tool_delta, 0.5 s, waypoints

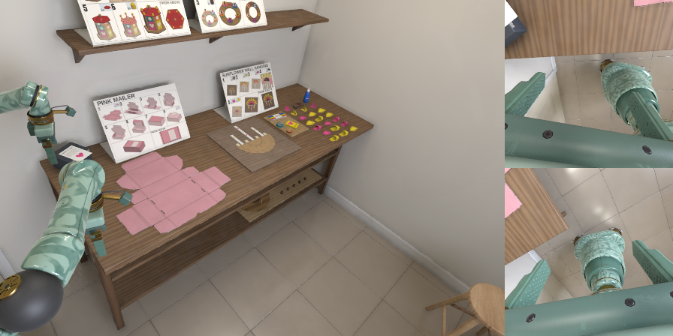R -322 725 527, 0 100 0, 44 0 -90, 110. L -598 726 860, 0 100 0, 44 0 -90, 110. Base. Camera 1819, 9 64 77, 99 -13 0

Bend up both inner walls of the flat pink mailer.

R500500500 L500500500 B542435580
